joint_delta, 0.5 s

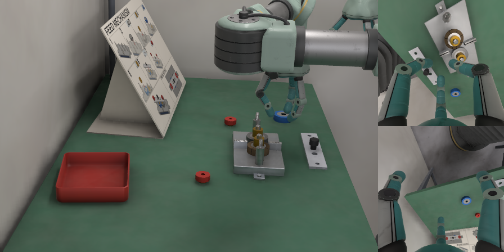R joints 98 33 -88 99 -122 116 118, 501 -145 174, 0 0 -100, 0 100 0, 142, tips 0 -82 147, 71 41 147, -71 41 147. L joints 88 51 -85 124 -127 114 86, 409 228 115, 0 -1 -100, 62 79 -1, 37, tips 0 26 146, 23 -13 146, -23 -13 146. Torso joints 377. Base. Camera -421 1198 605, 70 -59 -39, -63 -77 3

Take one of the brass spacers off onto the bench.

R500500500499500500499500 L493569474455500462366501t500500500i500500500m501500500 B500500500
